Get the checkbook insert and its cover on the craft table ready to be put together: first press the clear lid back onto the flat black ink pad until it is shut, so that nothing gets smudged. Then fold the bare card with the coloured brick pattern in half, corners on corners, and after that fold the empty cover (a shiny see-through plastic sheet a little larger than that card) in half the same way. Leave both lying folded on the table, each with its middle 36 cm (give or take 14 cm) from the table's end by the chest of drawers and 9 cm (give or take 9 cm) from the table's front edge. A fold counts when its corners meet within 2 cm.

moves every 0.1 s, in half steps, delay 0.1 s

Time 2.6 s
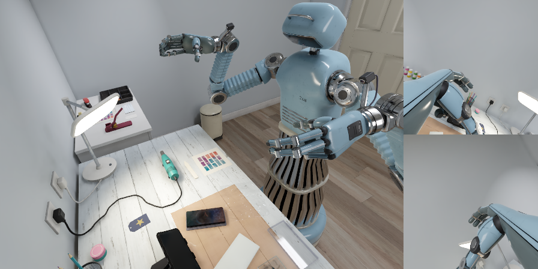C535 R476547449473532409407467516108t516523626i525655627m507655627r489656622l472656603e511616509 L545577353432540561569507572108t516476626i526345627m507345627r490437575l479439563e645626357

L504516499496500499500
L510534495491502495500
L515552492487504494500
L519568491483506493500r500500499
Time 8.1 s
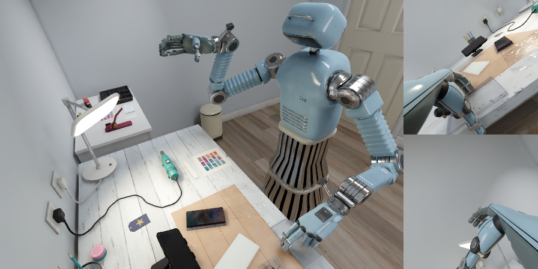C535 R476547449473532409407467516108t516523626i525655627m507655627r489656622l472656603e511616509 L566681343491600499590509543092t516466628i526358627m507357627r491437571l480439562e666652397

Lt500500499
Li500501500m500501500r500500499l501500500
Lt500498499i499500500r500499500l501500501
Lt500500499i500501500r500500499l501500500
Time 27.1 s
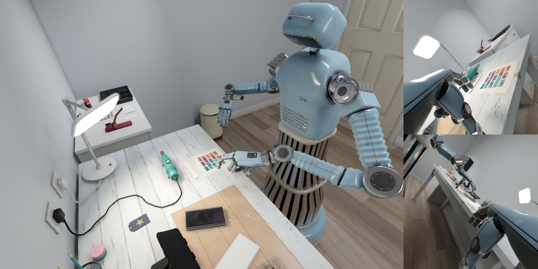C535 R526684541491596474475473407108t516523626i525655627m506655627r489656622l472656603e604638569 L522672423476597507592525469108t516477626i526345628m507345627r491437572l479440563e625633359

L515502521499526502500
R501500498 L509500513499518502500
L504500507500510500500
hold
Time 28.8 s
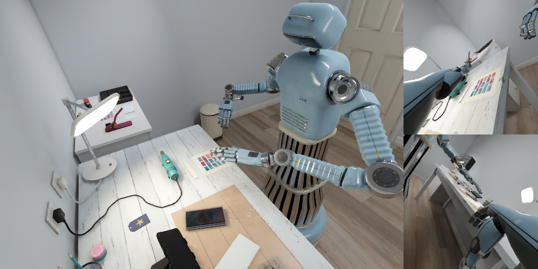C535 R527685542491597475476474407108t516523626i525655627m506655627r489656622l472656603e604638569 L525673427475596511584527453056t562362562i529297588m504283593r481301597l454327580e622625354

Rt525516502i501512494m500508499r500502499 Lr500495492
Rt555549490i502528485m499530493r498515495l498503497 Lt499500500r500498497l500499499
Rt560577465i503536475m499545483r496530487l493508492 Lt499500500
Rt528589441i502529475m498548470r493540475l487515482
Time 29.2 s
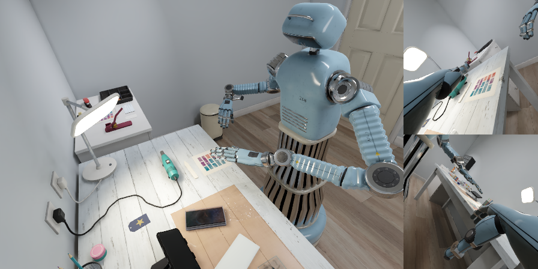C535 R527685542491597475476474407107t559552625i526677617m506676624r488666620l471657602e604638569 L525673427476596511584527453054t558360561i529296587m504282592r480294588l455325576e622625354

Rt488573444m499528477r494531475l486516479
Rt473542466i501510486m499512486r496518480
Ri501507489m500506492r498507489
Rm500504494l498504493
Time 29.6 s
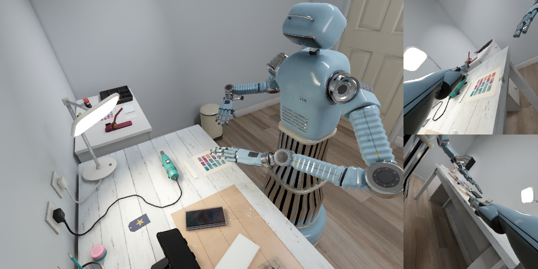C535 R527685542491597475476474407053t563638562i528701592m505714597r481704591l458671586e604638569 L525673427476596511584527453054t557360561i529296587m504282592r480294588l455324576e622625354

R500504500t497502499 L502506501
R499512498t498501500 L502524501
R499524496l499501497 L500548500
R497538495l499504493 L500574500
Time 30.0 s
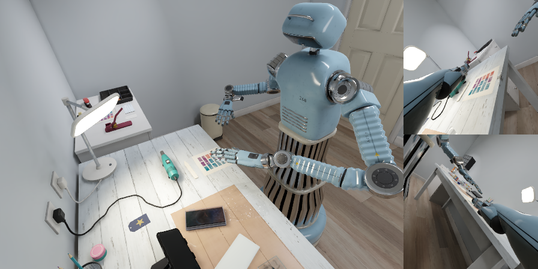C535 R527687541491596475476474407054t558640561i529704587m505718592r480706587l457672584e604639569 L525676427476596511584527453054t557360561i529296587m504282592r480294588l455324576e623627355

R495546495l499504493 L502586501
R496548493 L502580501
R496548493t501500500l499502496 L502562501
R497550495l500499500 L500544500
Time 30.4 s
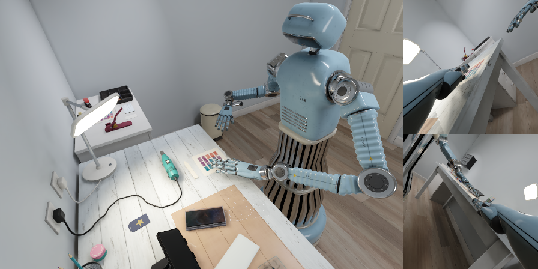C535 R526697540491596475476474407054t557641561i529704587m505718592r480706587l456674580e601642566 L525693427476596511584527453054t557360561i529296587m504282592r480294588l455324576e625636361

R497546495t501500500 L500528500498502499500
R497534495l500499500 L497514503500504500500
R499520496l499503493 L490508507500510500500
R499508498 L481506515499520498500
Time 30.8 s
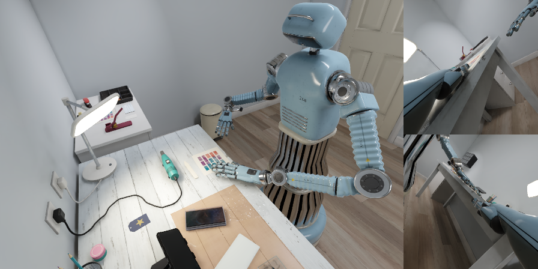C535 R525706539491596475476474407054t559640561i529704587m505718592r480706587l457671585e598646563 L525698428475596512582528451055t557360561i529295586m504281590r480294587l455324576e624639363

Rt499500500 L473504523499530498500
Rt498501500 L468504524499534498500m501502502
L468502526499536498500i500502502m501502503
L466502526497536495500i500502503r500501501
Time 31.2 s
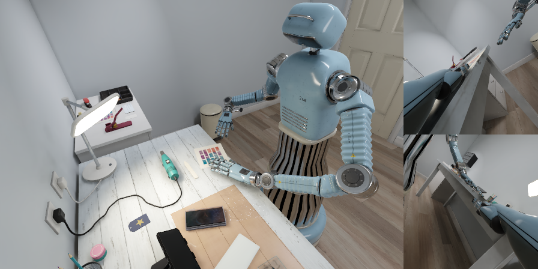C535 R525706538491597475476474407054t558640561i529704587m505718592r480706587l456673582e597646563 L519699433477596517569528434055t557360561i529295585m504281590r480293587l455324576e607631360

L465502527497536495500i500502503m501502503
Rt501500500 L465502527497536497500m501502504
L467502528497536497500
Rt501500500 L467504528497536497500i500502504
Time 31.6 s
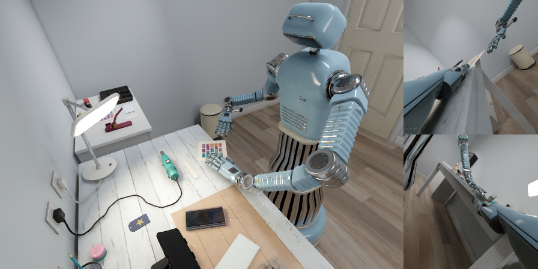C535 R525706539491597476476474407054t558640561i529704587m505718592r480706587l456673582e597646563 L511699439482596523548529417055t557360561i529295586m504282591r480294588l455324576e584619364

L470504527497532497500
L477502523495526496500
L485502516495516496500m501502504
Rt498501500
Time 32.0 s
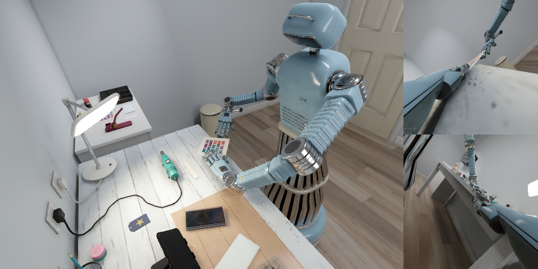C535 R525706539491597475476474407054t559640561i529704587m505718592r480706587l456673582e597646563 L506698444488596526529528409054t557360561i529296587m505282591r480294588l455324576e569616375

L501506504496502499500i500502503
R500500500t499500500
Rt499500500
Lm500502503
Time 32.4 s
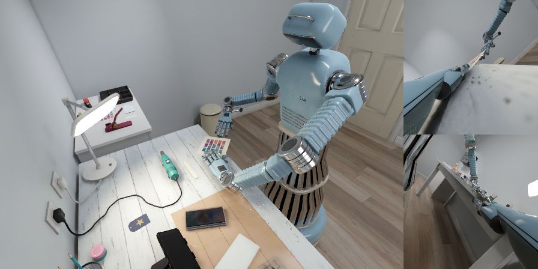C535 R525706539491597475476474407054t557641561i529704587m505718592r480706587l456673582e597646563 L505698445489596526528528408055t557360561i529296587m505282591r480294588l455324576e567616377

R499500496 Lm500503503
R498498487499502502500
R498498472499504502500e514502496 L501504502
R497498453500506500500
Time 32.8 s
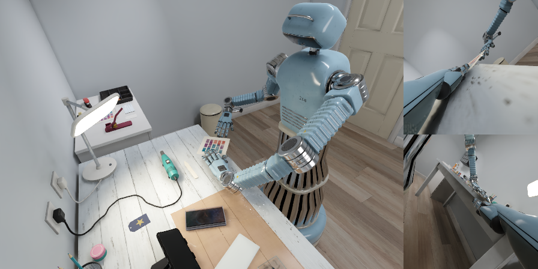C535 R525706537490596475475474407054t557640561i529704587m505718592r480706587l456673582e598647562 L505698445489596526528528408054t557360561i529296587m504283591r480294588l455324576e567616377

R494494442500508500500 Li501502504m501502504
R492482448500506500500
R491466460498504499500
R488450478
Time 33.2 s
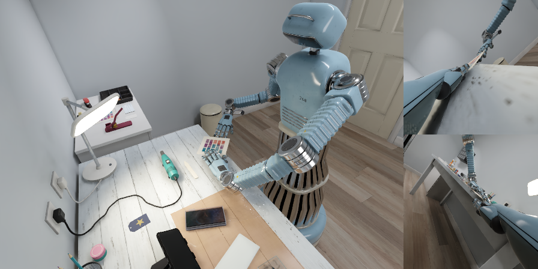C535 R523703526490597476471474408054t557640561i529704587m505718592r480706587l456673582e603648560 L505698445489596526528528408054t557360561i529296587m505282591r480294588l455324576e567615377

R485440487499502502500 Lm500502504
R479438486 Li500502503
R477440479
R476444468
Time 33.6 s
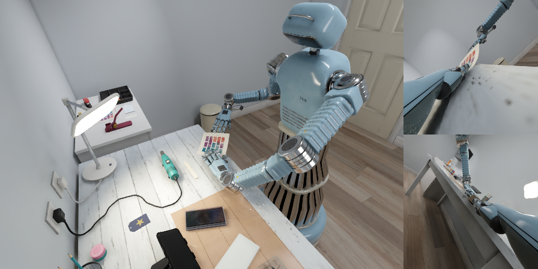C535 R519691522489597477469475408054t557640561i529704587m505718592r480706587l456673582e604646562 L505698445489596526528528408054t557360561i529296587m505282592r480294588l455324576e567615377

R479452457
R480464446 L501506502
R481480443498500499500
R481498443 Lm500501503
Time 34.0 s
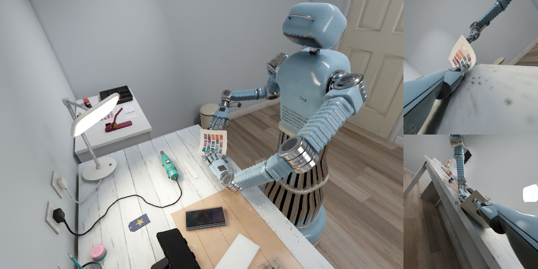C535 R514681512489597477469474408054t557640561i529704587m505718592r480706587l456673582e601645563 L505698445489596526528528408054t557360561i529296587m505282592r480294588l455324576e567616377

R483516451m499500500
R488532463
R494538477
R497532489 Lm500502502
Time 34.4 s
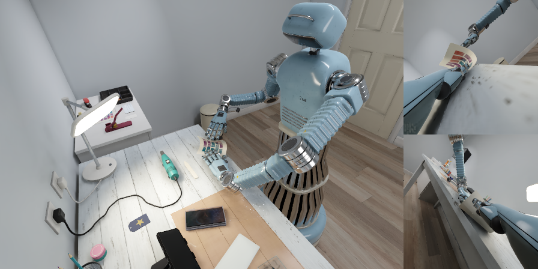C535 R511686502490596476469473409054t557640561i529704587m504719590r480706587l456673582e597649559 L505698445489596526528528408055t557360561i529296587m505282591r480294588l455324576e567616377

R499522498m500499502 Lm500501502
R500512500 Lm500502503
Rm500498503
Lm500502502
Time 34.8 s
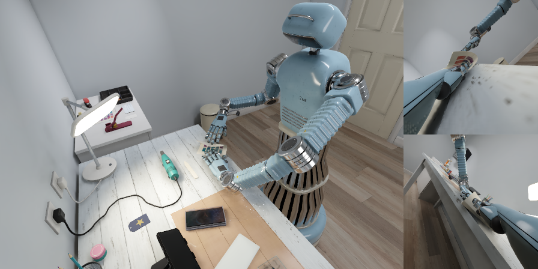C535 R511690501489596475470473409054t557640561i529704587m504719590r480706587l456673582e596651557 L505698445489596526528528408055t557360561i529296587m505282591r480294588l455324576e567616377

Lm500503503
Rm500499503
L501502502i500502504
Rm501498503 L501494502
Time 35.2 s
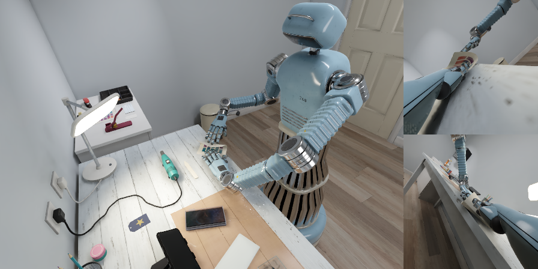C535 R511690501489596475470473409054t557640561i529704587m504719591r480706587l456673582e596651557 L505698445489596526528528408054t557360561i529296587m505283591r480294588l455324576e567616377

L501488502
L501484502
L503484490i500500499m500499499
L503490468i500499497m500498498
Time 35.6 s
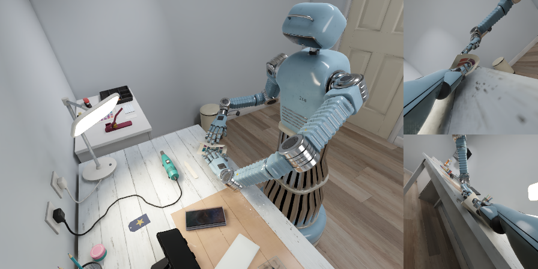C535 R511690501489596475470473409054t557640561i529704587m505717592r480706587l456673582e596651557 L505695445489596525528527408052t557360561i529298590m505284594r480294588l455324576e567613376

L505494447i500498497m500498498
R500506500 L505492433501498498500
R500514500m499499502 L507482433501494498500
R500528500 L508464450500486500500
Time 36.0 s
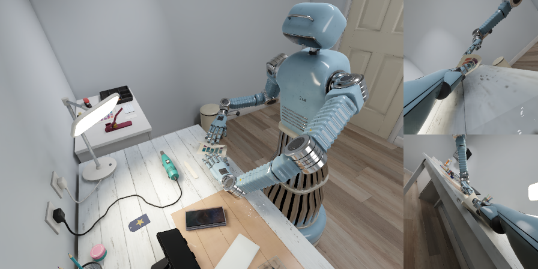C535 R511691501489596475470473409054t557640561i529704587m505718592r480706587l456673582e596651557 L506693432490596524529526408054t557360561i529296587m505282592r480294588l455324576e569611372

R500536500m499499502 L505454476500478500500
R498534501 L494462507500478500500
R491526504502496501500 L486476534500480500500
R476516505502490499500i500499502r501500502 L479488552500482500500
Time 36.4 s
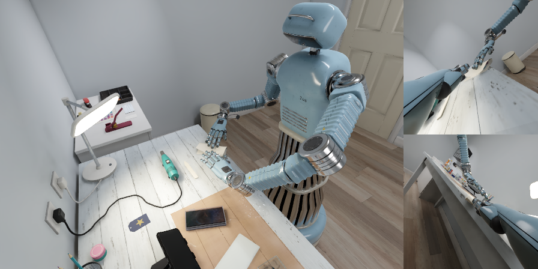C535 R511697501489596475470472409054t557640561i529705585m505717592r480707586l456673582e595653555 L506685429486596522543526414054t557360561i529296587m505282592r480294588l455324576e576604363

R460508507502486499500m500500501 L475494559500484500500
R452504509504484499500i500498504r500498504 L474496563500484500500
R447504510505482497500 L477500558502486501500
R445504511505480497500i499498504 L486512548501492502500
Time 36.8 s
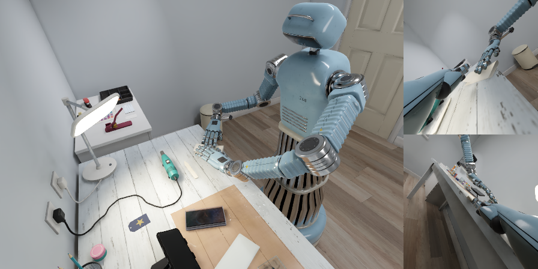C535 R502698503491596473481472406054t557640561i530705585m505718592r481707586l456673582e583653555 L501684442484597520554526420054t557360561i529296587m505282592r480294588l455324576e575606365

R445504511505480497500r500498504 L492528535501496502500
R445502511505482497500r500497504 L496536522
R449502510504484499500i498498504r500497505 L499542510
R458502509506488500500 L499544504
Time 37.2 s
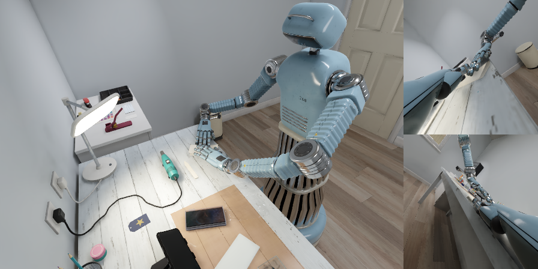C535 R491698505496596472496471404054t557640561i530705586m505718592r481706587l456673581e563650553 L499690449483596520556527421054t557360561i529296587m505282592r480294588l455324576e573614370

R472502504507492498500m500500499 L499540502
R485502502505496497500 L502532501
R496504501r499498503 L501522498498498499500
hold
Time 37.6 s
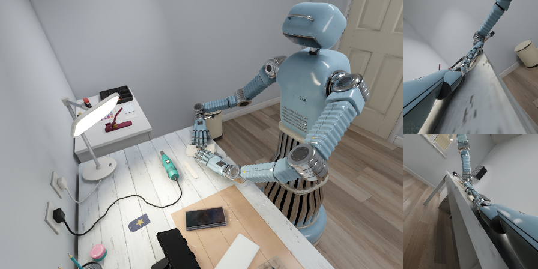C535 R486698505498596472502472404054t557640561i529704587m505717592r481706588l456673581e552646550 L499698449482596521556527421055t557360561i529295586m505282590r480294588l455324576e574621373

L500506500i500501501
Ri499498502 L500506500
Li500502502m500502503
R499502502
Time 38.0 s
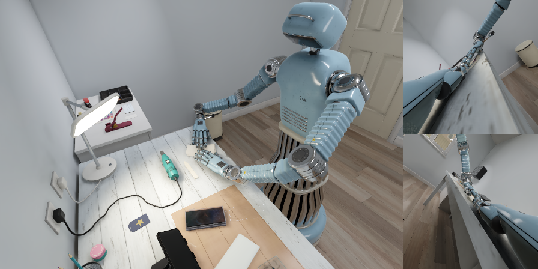C535 R486698505498596472502472404054t557640561i529704587m505718592r480706588l456673581e552646550 L499698449482596521556528422055t557360561i529295585m505281590r480294588l455324576e574622373

R499494502 Li500502503m500502504
R499482502504500499500i500499502
R499466502506500500500r500499502 Lr500499500
R498448499510502501500i501500500r500500501 Li500502504m499503504
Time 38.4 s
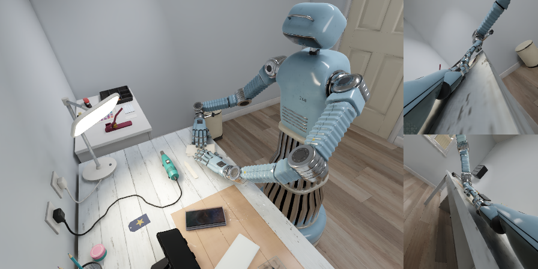C535 R486695506498596474501474404053t557640561i528703589m505718592r480705590l456673581e553646551 L499698449482596521556528422055t557360561i529295585m505281590r480294587l455324576e575622373

R499432496516500501500i501501498r500501498 Lm499503505
R502422494521500500500r500501498 Li500502504r500500499
R500418492525500499500 Li500502504r500499497
R500426492523500500500
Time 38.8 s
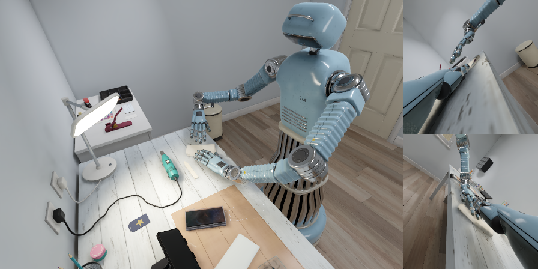C535 R486680505497599488501488401054t557640561i529704587m505718592r480705589l456673581e555642558 L499698449482596521556528422055t557360561i529296586m505282591r480294589l455324576e575622373

R500444494516500501500 L501506498497500497500m500503505r500499498
R501466498511500499500 Lr500499497
R501486498
Lr500499496
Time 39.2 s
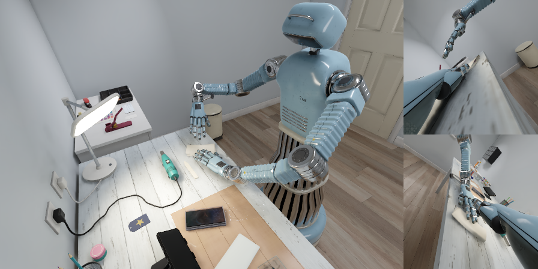C535 R486669505497600500501500400054t557640561i529704587m505718592r480706588l456673581e552635562 L499698449481596522555528422054t557360561i529296587m505282591r480295590l455324576e574622374

Lr500499495
R500500500
Rt502499501i500499502
Rt518487511i499491513m500495507r501499501 Lr500500499
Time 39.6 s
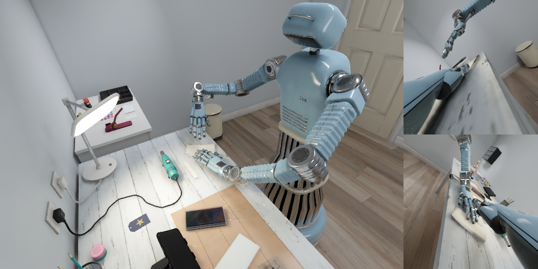C535 R486669505497600500501500400054t557640561i529704587m505718592r480706588l456673581e552635562 L499698449481596522555528422054t557360561i529296587m505282591r480294586l455324576e575622374

Rt525460534i498479524m501478523r503493510l501500499 Lr500501503
Rt507431555i497464532m502459531r506473526l506495508
Rt464411556i497464526m502450525r507462527l511491513 Lr500500501
Rt441423535i498473516m501465513r505462520l513486517
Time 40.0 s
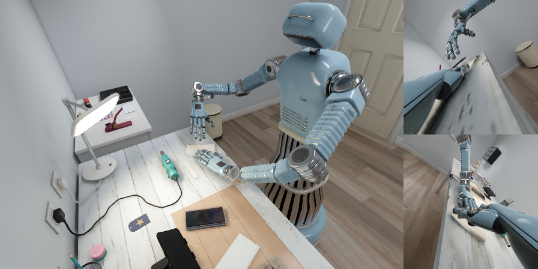C535 R486670505497600500501500400073t577590605i526674617m506685620r485688608l460669588e552635562 L499698449481596522555528422054t557360561i529296587m505282591r480295588l455324576e575622374

Rt450453511i499487506m500484504r503477509
Rt474476498m500492501l505493507
Rt489490497 Lm499503505
hold
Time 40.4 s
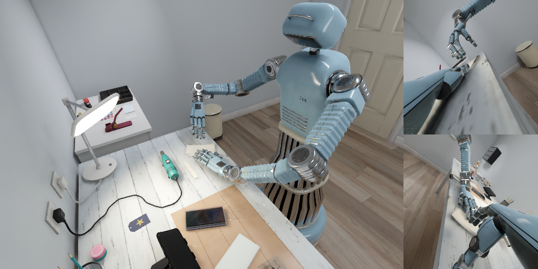C535 R486670505498600500501500400108t519526627i525655627m507658628r489657622l471657602e552635562 L499698449481596522555528422054t557360561i529296587m505282591r480294588l455324576e575622374

R499500498502500499500r500499500
R498500491510502493500
R498500485520504487500
R497500480525506484500
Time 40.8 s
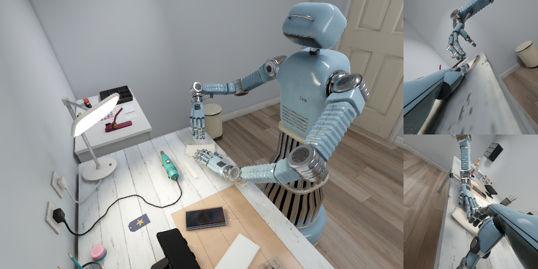C535 R486670504501600505500505400108t516523626i525655627m507656628r489656622l472656603e550634562 L499698449481596522555528422054t557360561i529296587m504282591r480294588l455324576e574622374

R495500480525506484500
R497504482523506486500
R497516489517506490500
R500536494507502496500 Li501501502m500503505
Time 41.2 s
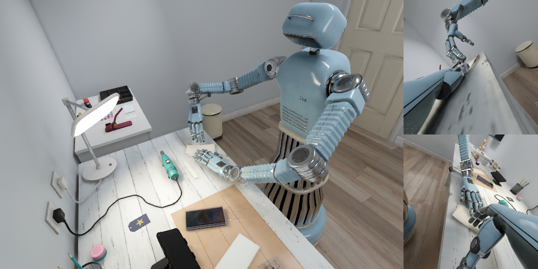C535 R486670501513596523497524403108t516523626i525655627m507656628r489656622l472656603e542630560 L499698449481596522555528422054t557360561i529296587m504282591r480294588l455324576e575622374

R501546498
R500538500
R501522502
R501500502r499502500
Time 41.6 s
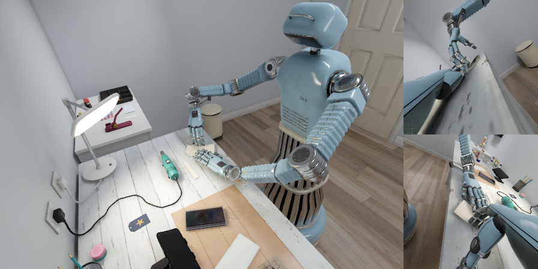C535 R486676500513597523497523403108t516523626i525655627m507654627r490655622l472656603e542632558 L499698449481596521556528422054t557360561i529296587m504282592r480294588l455324576e575622374

R497480503
R487466501m499502500r499502500 Li500502502
R468464501r499500500 L502506501
R439480501m500500499r500499500
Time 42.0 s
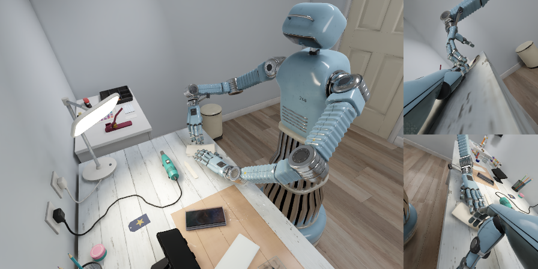C535 R484671500514596524497525403108t516523626i525655627m506656627r489657622l472656603e540630558 L499698449481596522555529422054t557360561i529296587m505282592r480294588l455324576e575623373

R430502503m500499500
R454526501
R482540499
R496542499
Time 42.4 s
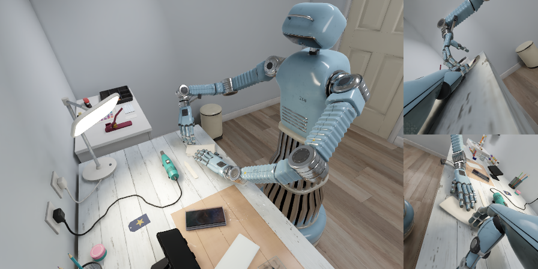C535 R473673501515596524497525403108t516523626i525655627m506655627r489656622l472656603e531627551 L499698449481596522556529422054t557360561i529296587m505282591r480294588l455324576e575623373

R499534502 L501506498
R501522504 Lm500503504
R502498507 Li500501503
R503470505m499501502 L500506500
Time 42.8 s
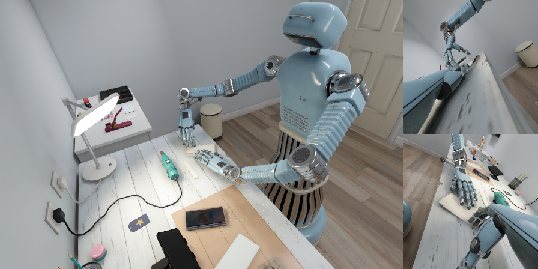C535 R472676500514597522497523403108t516523626i525656627m507655626r489656622l472656603e532629550 L499698449481596522555529422054t557360561i530296587m504282591r480294588l455324576e575622373

R516456502
R548468499
R580490498m500499499
R595498496
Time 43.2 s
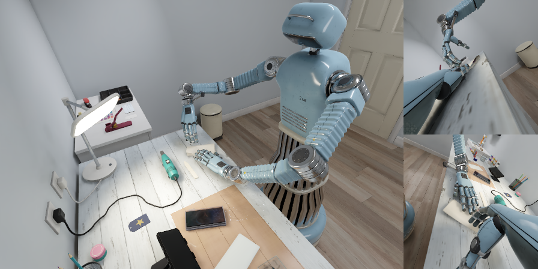C535 R479670501514596525497525403108t516523626i525655627m506656628r489656622l472656603e535627554 L499698449481596522555528422054t557360561i530296587m504282591r480294588l455324576e575622373

R595502496 Lm500502505
R578508497 Li499501502
R554520499
R527538499 Lm501503505
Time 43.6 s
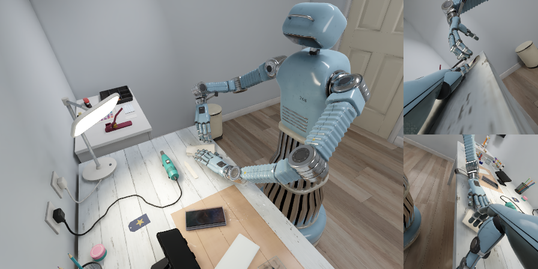C535 R497671500513596525497526403108t516523626i525655627m506655627r489656622l472656603e548630564 L499698449481596522555528422055t557360561i529295587m504282591r480294588l455324576e575622373

R508546500
R500536500
R501518502m500502501
R501494502m500503502
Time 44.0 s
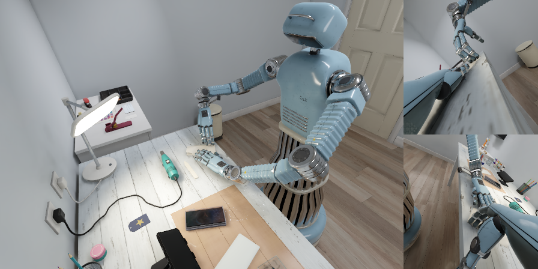C535 R499676499513597522497523403108t516523626i525655627m507653626r489655622l472656603e552633564 L499698449481596521556528422054t557360561i529296587m504282592r480294588l455324576e575622373

R501474502i500501500r499502500 Li500502502
R500464500m500502501
R500468500
R500484500m500499500r500499500
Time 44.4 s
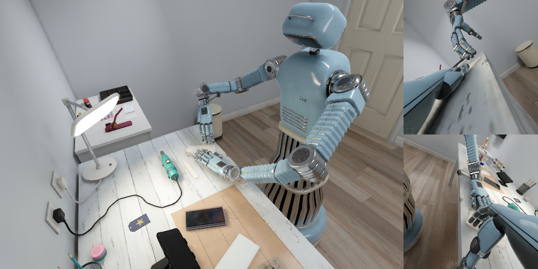C535 R499671500514596524497525403108t516523626i525656627m507656628r488657622l472656603e551631565 L499698449481596522556528422054t557360561i529296587m505282591r480294588l455324576e575622373

R498494499 Lm500504505
hold
R500500500
Lm500503505
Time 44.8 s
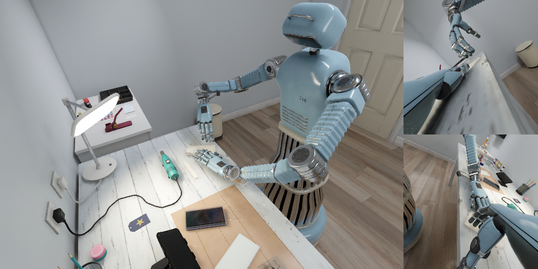C535 R499670500514596525497525403108t516523626i525656627m507655628r488656622l472656603e550630565 L499698449481596522556528422054t557360561i529296587m505282591r480294588l455324576e575622373

R504500501 L501504498i500501503
R508498500498502501500 L501500498
R521498500495504503500 L502492499
R540504499488506505500 L502480499i500501502
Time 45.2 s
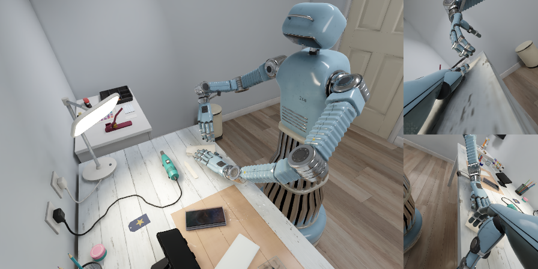C535 R500669500513596523496524403108t516523626i525656627m507655628r488656622l472656603e551631566 L499698449482596521556528422054t557360561i529296588m505283592r480294588l455324576e574622373

R560512501481506507500 L503470497i501500500
R580524502476508510500 L507468491i500499498m500499500
R591530501474510511500 L514472479498500499500m500498497
R596532500474512511500 L526478462498498499500i500499498m500498496
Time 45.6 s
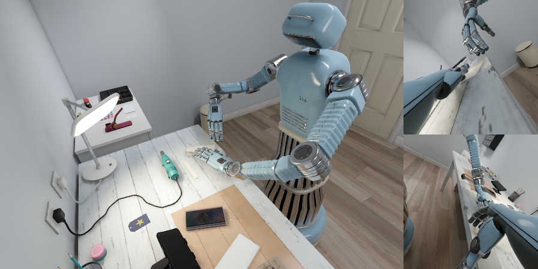C535 R514673499508599508489509401108t516523626i525656627m507655628r488656622l472656603e569636570 L500692448483596520556526421053t557360561i529297588m505284595r480294588l455324576e574617370

R596534500474512511500 L538482446498498501500
R595534502473510513500 L548482433496498501500m500499498
R591532501474510511500 L553482424494496498500
R581530500478510510500 L554482422494496498500
